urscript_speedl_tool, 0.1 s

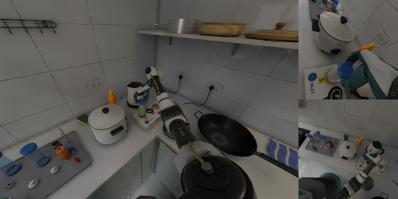R -43 465 634, 0 100 -1, -100 0 -4, 50, tips 14 15 124, 24 79 125, 6 79 125, -10 41 58, -22 41 53. Base. Head -45 34. Camera 1465, 1 58 81, 100 -2 0

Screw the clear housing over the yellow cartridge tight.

speedl(in_tool([0.004, -0.003, 0.000, 0.01, 0.01, 1.52]), a=5)
rq_move(162)
set_thumb([0.000, 0.000, 0.000])
set_index([0.000, 0.000, 0.000])
set_middle([0.000, 0.000, 0.000])
set_ring([0.000, 0.000, 0.000])
set_little([-0.003, 0.008, -0.018])
set_base([0.000, 0.000, 0.00])
set_head([0.00, 0.00])
